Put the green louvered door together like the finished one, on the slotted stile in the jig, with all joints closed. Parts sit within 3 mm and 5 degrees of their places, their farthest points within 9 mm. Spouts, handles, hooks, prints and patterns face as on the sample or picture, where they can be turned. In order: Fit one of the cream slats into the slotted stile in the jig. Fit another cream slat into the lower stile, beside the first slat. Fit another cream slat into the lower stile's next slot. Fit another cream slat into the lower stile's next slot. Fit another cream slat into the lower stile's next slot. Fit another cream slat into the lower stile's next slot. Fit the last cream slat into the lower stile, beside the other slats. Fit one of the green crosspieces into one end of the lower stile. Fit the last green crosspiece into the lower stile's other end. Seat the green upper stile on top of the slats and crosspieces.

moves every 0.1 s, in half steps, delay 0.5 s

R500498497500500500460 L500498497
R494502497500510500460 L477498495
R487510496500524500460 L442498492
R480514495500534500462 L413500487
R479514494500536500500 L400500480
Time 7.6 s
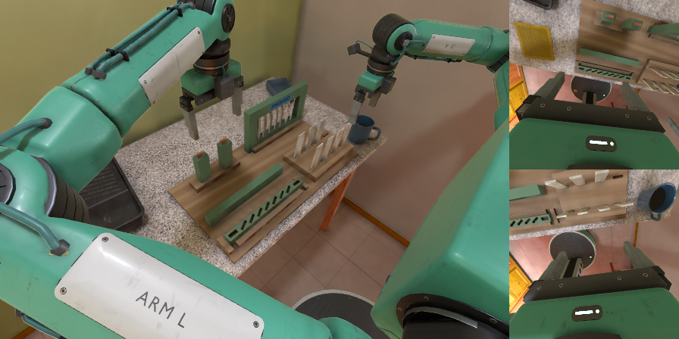C549 R583615408499600500570501571110e674573420 L483594365500600500570500571110e450553279

R481514494500536500500 L399498471
R483514495503536500500 L400496464e486506457
R481514496503536500500 L404496459e489500456
R480514495500536500500 L404498453
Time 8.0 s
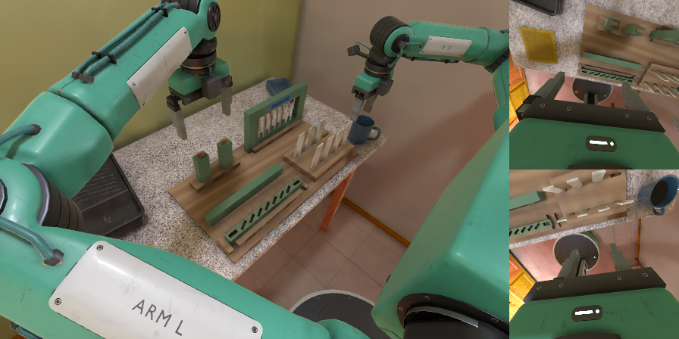C549 R581616408499600499578501562049e673573421 L475594364500600500570500571110e449554277

R480516495500536500500 L406498448
R481516496500536500500 L411498443
R481514496500536500500 L418498442
R481514496501536501500e478496509 L426498441e494504459
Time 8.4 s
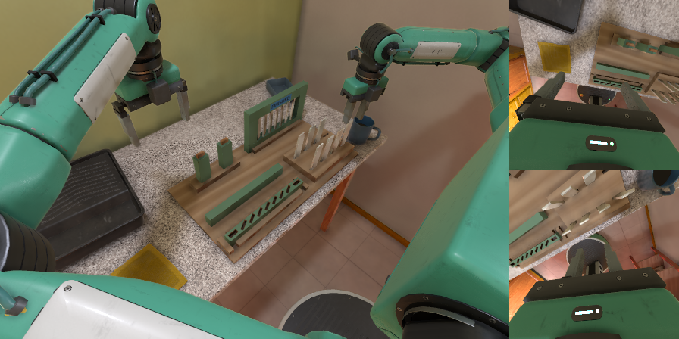C549 R576620408500600500592500538040e669574423 L452594358501600500570500571110e446556268

R481514496501536501500 L439498451e497500465
R480514495500534500500 L456498462
R483516495500534500500 L475498477
R481516496501536501500
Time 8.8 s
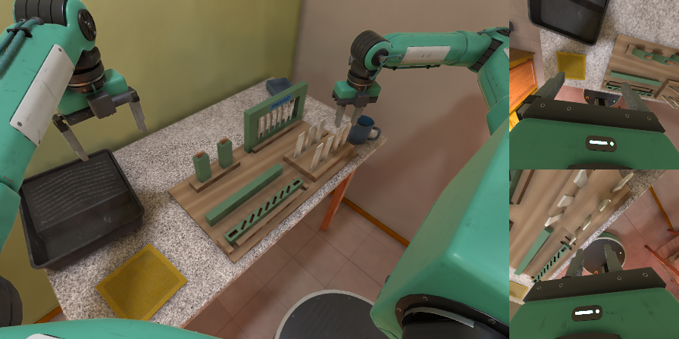C549 R572623407500600500599500514040e664575425 L434594348501600500570500571110e443558258

R483514498501536501500 L500498497
R483514498500536500500
R483516495499536501500
R483516495500536500500
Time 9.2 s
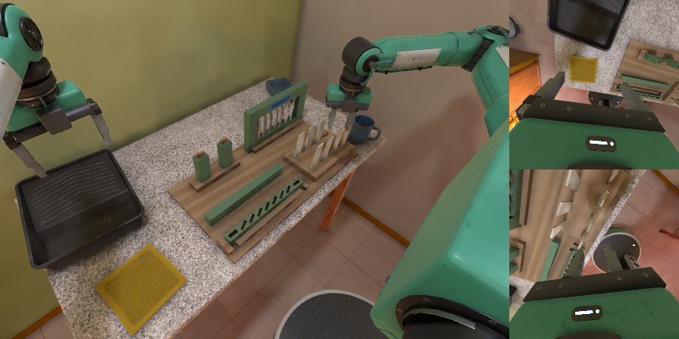C549 R567627407500600500599500484040e659574427 L419594337501600500570500571110e442559250

R486514498500536500500
R489516498501534501500
R489522498501530501500
R484528496500524500500e480506506
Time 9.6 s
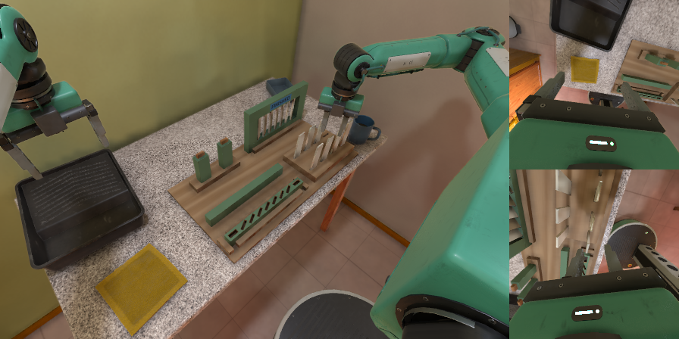C549 R563631406500600500590500457040e654576428 L419594336500600500570500571110e442559249

R487540496500516500500e482508505
R494550497
R499552499
R501544499
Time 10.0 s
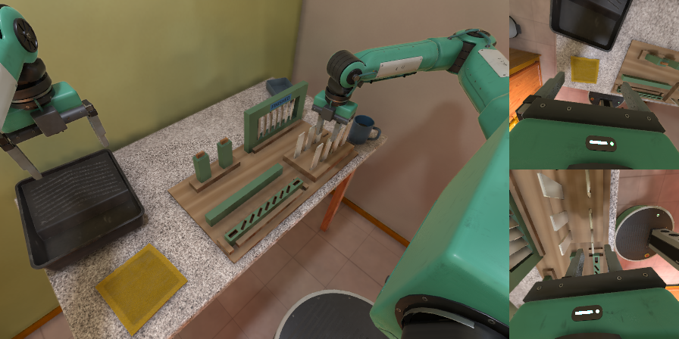C549 R560635406500600500575500434040e651577429 L419594336500600500570500571110e442559249

R501528499
R500512497
R500500497
hold
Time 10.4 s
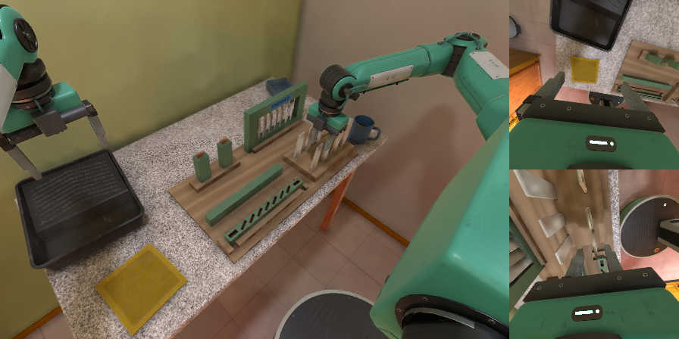C549 R557644406500600500568500427040e647580430 L419594336500600500570500571110e442559249

hold
hold
hold
R501496499 L503496497
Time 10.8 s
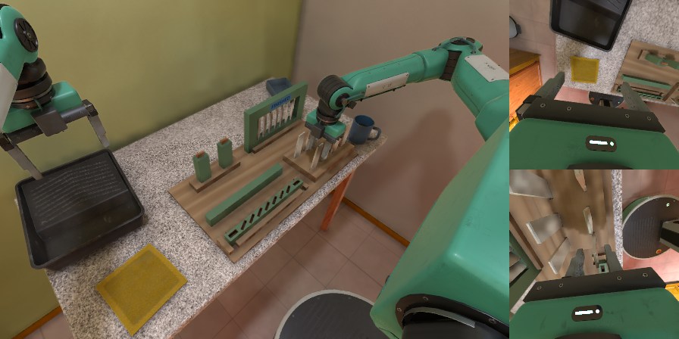C549 R557651406500600500569500427040e646583430 L419594336500600500570500571110e442559249

hold
R503498497
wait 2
R500500500
R500502503500500500460
R501502501
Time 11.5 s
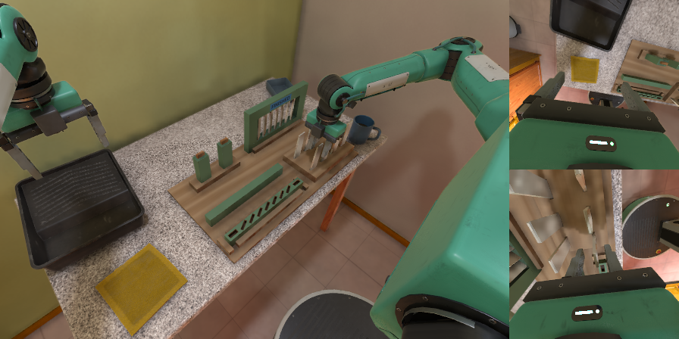C549 R557650406500600500569500427040e647583430 L419594336500600500570500571110e442559249

hold
hold
hold
hold
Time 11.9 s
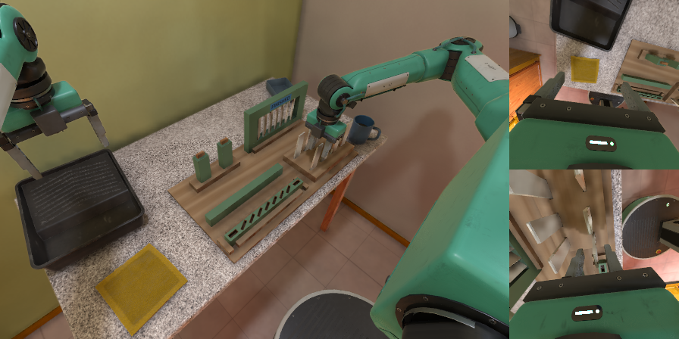C549 R557651406500600500569500427040e647583430 L419594336500600500570500571110e442559249

R501494499
R501470499
R498446496 L503498497
R487440485500496500500 L503498497
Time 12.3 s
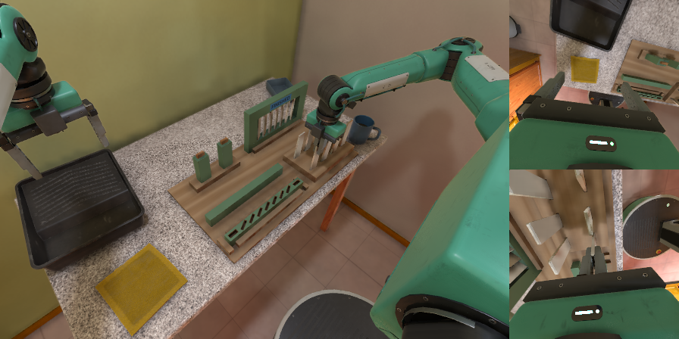C549 R557651406500600500569500427004e647583430 L419594336500600500570500571110e442559249

R474448470500494500500
R455468452500490500500e432484511
R439488437500486500500e407490509
R431498430500484500500e394500505
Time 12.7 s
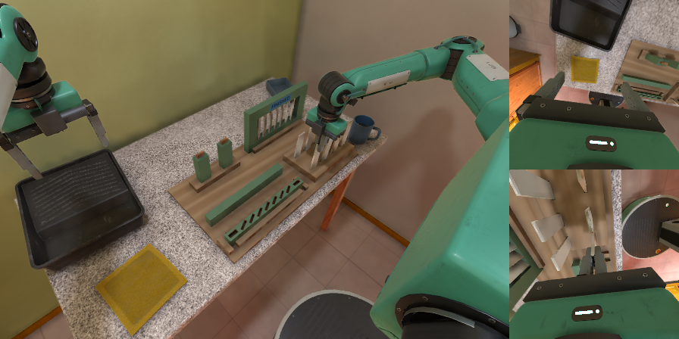C549 R557647406500600500569500427004e647582430 L419594336500600500570500571110e442559249

R431500427500482500500e391502499
R431500427500484500500
R433500429499484501500
R433500429499484501500
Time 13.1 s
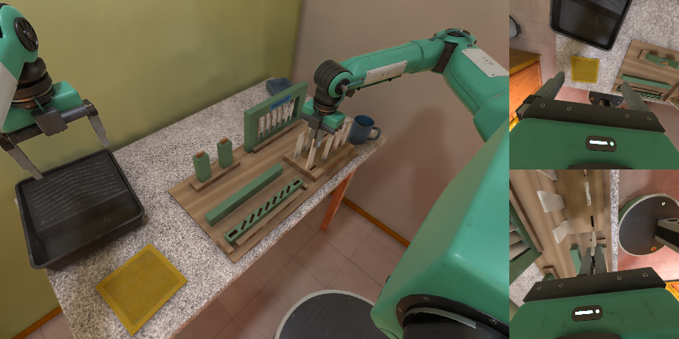C549 R549638398500600500573500432004e639578431 L419594336500600500570500571110e442559249

R431500430500484500500
R431500430501484501500
R433500429500484503500e404498465
R433500429499484501500
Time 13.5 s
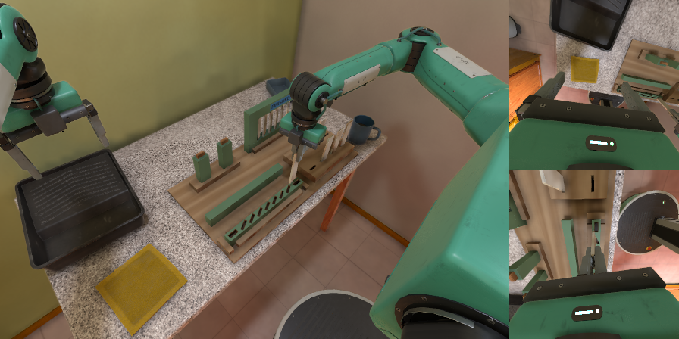C549 R535638384500600500580500440004e615578431 L419594336500600500570500571110e442559249

R433498431500484500500
R437500435500484500500
R447504442499486501500
R462508459500490503500
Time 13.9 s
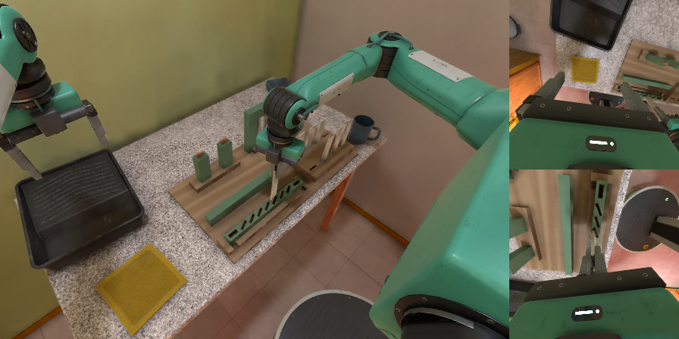C549 R518639366500600500588500452004e593579426 L419594336500600500570500571110e442559249

R477512475500494503500
R490508488
hold
hold
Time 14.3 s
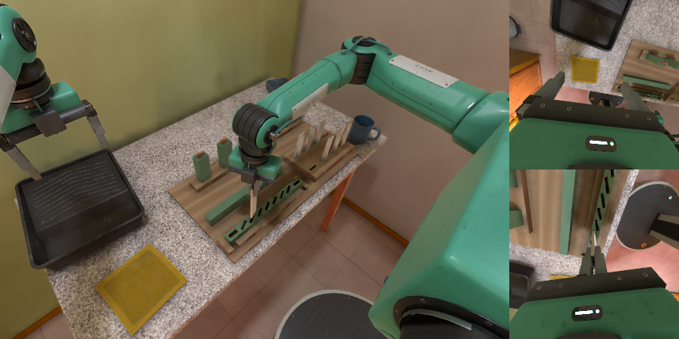C549 R503639351501600500593499463004e573579416 L419594336500600500570500571110e442559249

hold
hold
hold
R504498501
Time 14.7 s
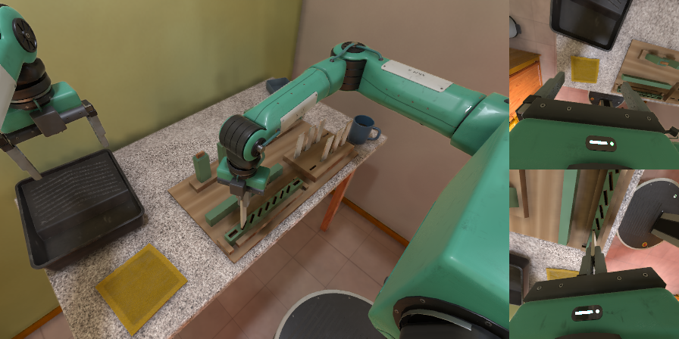C549 R498641346500600500594500467004e566580410 L419594336500600500570500571110e442559249

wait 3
R503504500
R503508500
R503510500
R503512500
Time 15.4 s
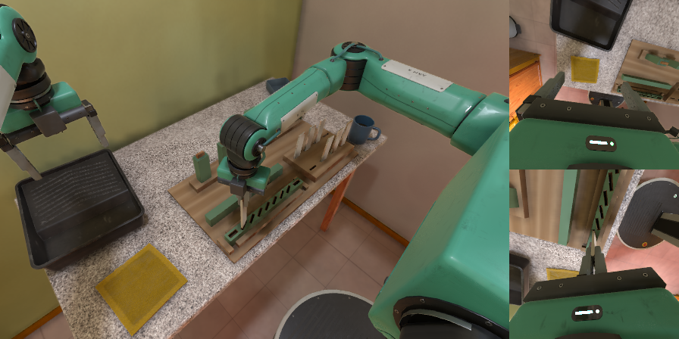C549 R498641346500600500594500467004e566580411 L419594336500600500570500571110e442559249

R503518500
R504522501
R504526501
R504520501
R504516501
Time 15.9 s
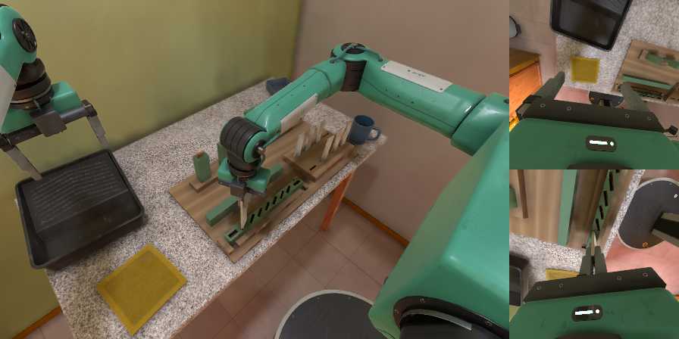C549 R498643347500600500594500467004e566581411 L419594336500600500570500571110e442559249

hold
hold
R503510500
R504502501501500499512
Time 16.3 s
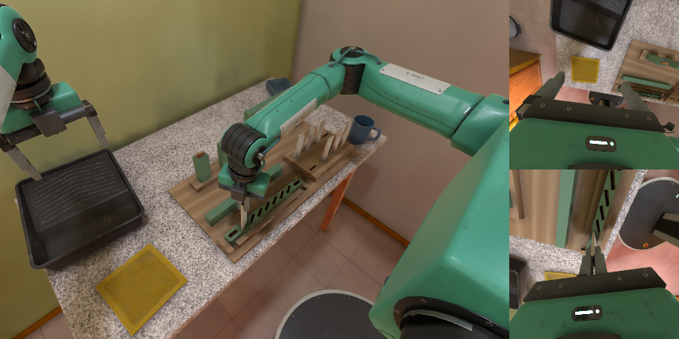C549 R498646347500600500594500467004e566583411 L419594336500600500570500571110e442559249

R504500501
R504500501500500500500
hold
hold
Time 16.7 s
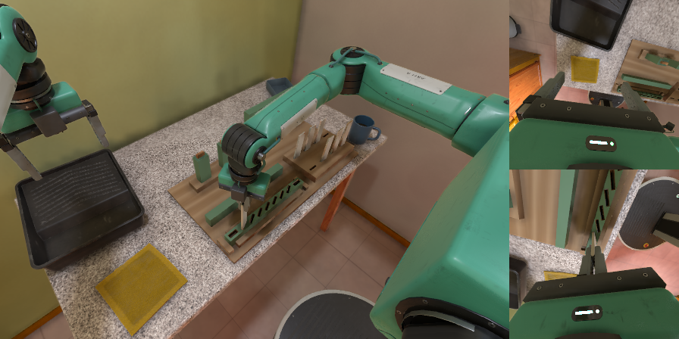C549 R498646347499600500594501467004e566584411 L419594336500600500570500571110e442559249

hold
hold
hold
R503494500
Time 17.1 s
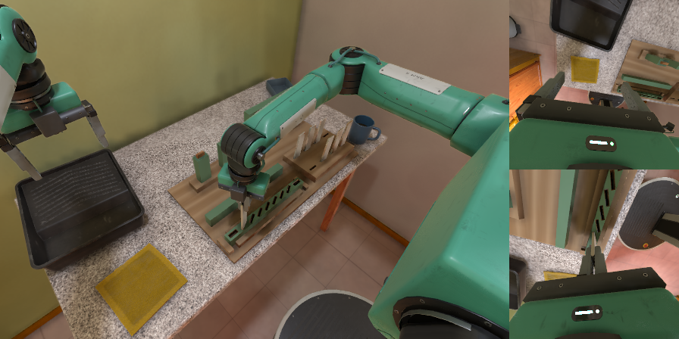C549 R498646347500600500594500467004e566583411 L419594336500600500570500571110e442559249

R503470500
R504446501500500500512
R509438511500502500500
R519444526500504500500
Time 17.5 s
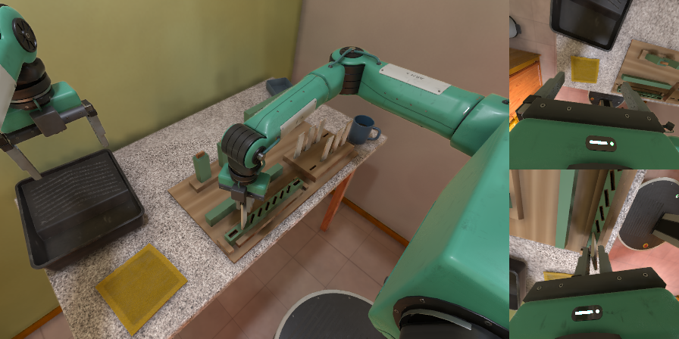C549 R498647347500600500594500467016e566584411 L419594336500600500570500571110e442559249

R534468551500510500500
R549490573500514500500
R556500583500516500500
R556502583500516500500
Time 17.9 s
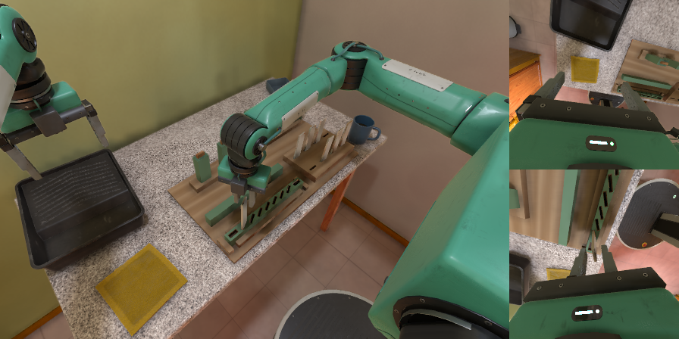C549 R499639347500600500594500467028e566580411 L419594336500600500570500571110e442559249

R555504582500516500500
R555504582500516500500e586502534
R555504582500516500500e587500530
R555504582500516500500e583502523
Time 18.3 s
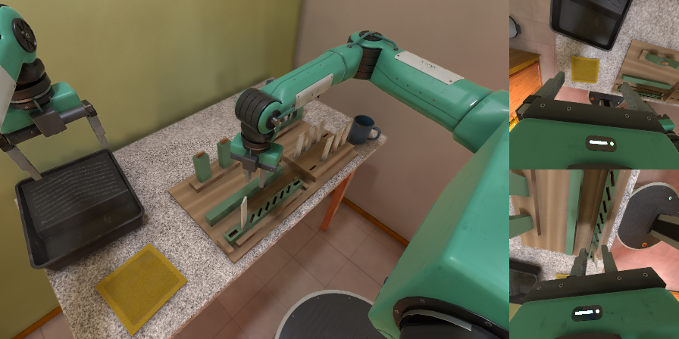C549 R507633360500600500591500459028e576576418 L419594336500600500570500571110e442559249

R555504582500514500500e584502519
R554504583500516500500
R554502583501516499500
R555502582501516499500
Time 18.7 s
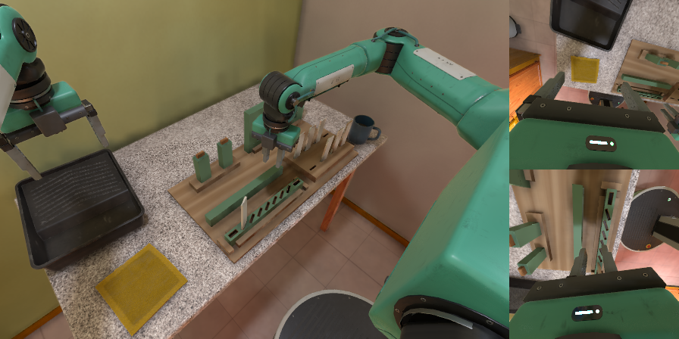C549 R518634378499600500585500448028e596577427 L419594336500600500570500571110e442559248

R553504580500516500500
R551506578500514500500
R540516562500512500500
R530530544500510500500
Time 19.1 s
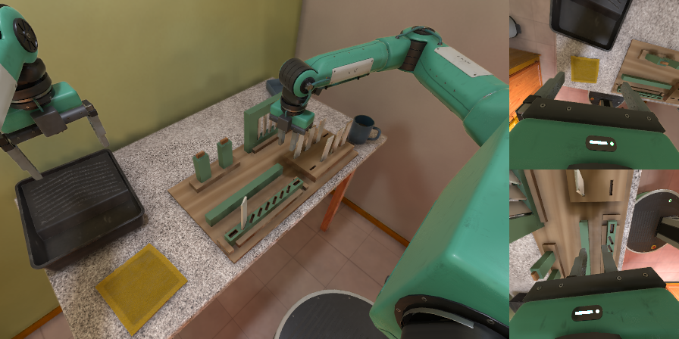C549 R530635397499600500578500438028e615577431 L419594336500600500570500571110e442559248

R516542524e510512498
R507550507e503514500
R503548500
R501538499
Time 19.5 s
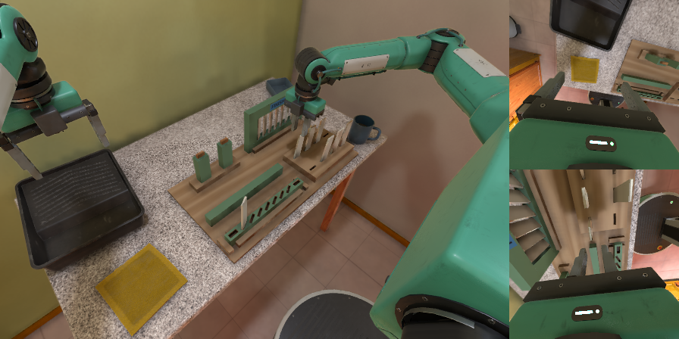C549 R542637415499600500571500430028e632578432 L419594336500600500570500571110e442559249

R501520499
hold
hold
hold
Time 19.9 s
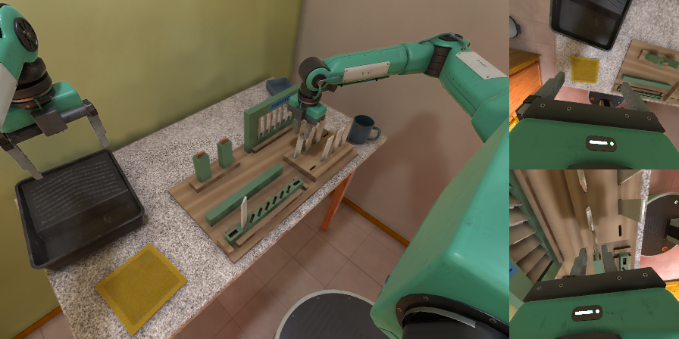C549 R545647420499600499569500427028e637581431 L419594336500600500570500571110e442559249

hold
hold
R500498497
R498498496
hold
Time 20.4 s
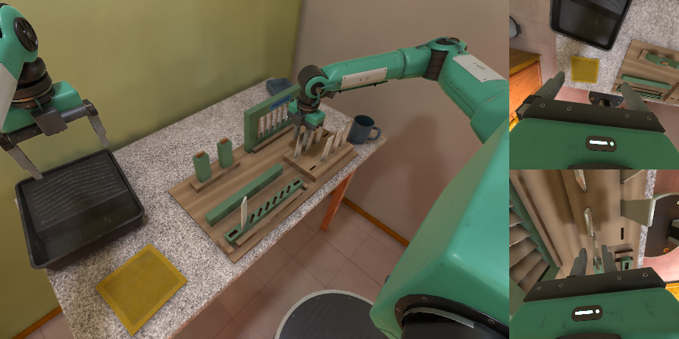C549 R545651420499600500569500427028e637584431 L419594336500600500570500571110e442559249

hold
hold
R501498499500500500472
hold
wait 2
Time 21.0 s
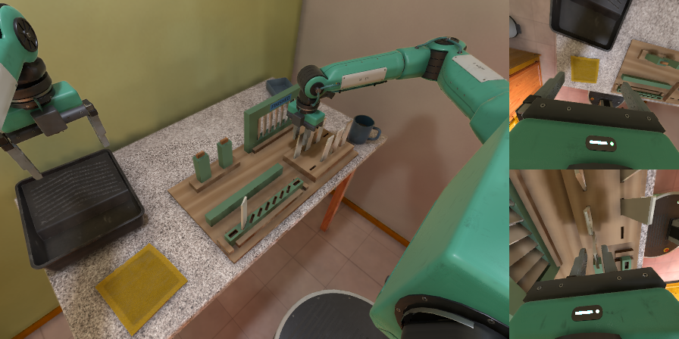C549 R544651419499600500569500427028e637584431 L419594336500600500570500571110e442559249

hold
hold
R501482499
R501452499
R494438489500498500500
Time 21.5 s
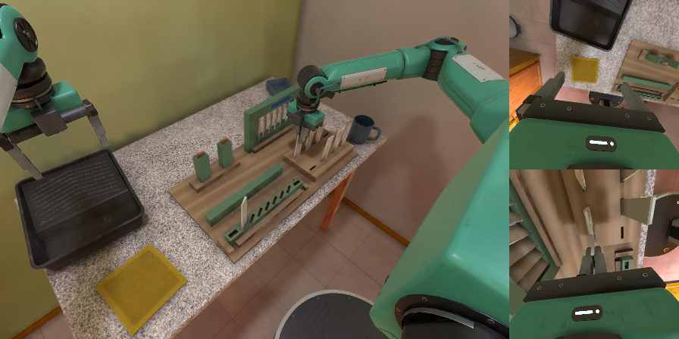C549 R544651419500600500569500427004e637584431 L419594336500600500570500571110e442559249

R483442468500492500500
R469460443500486500500
R458482422500482500500e432488502
R450496410500478500500
R448500407500476500500
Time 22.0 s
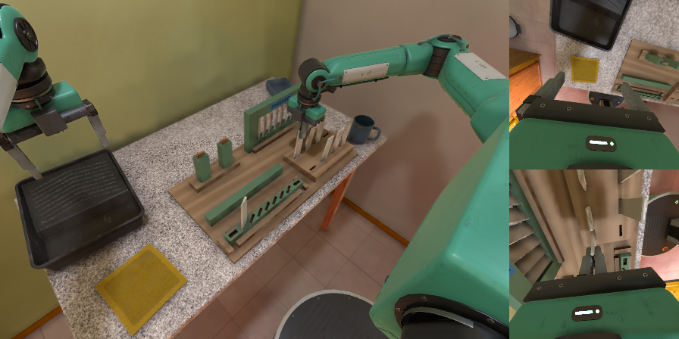C549 R544645419499600500569500427004e637582432 L419594336500600500570500571110e442559249

R449502408500478500500
R449500408500478500500
R450500407499476501500
R450500407499476501500
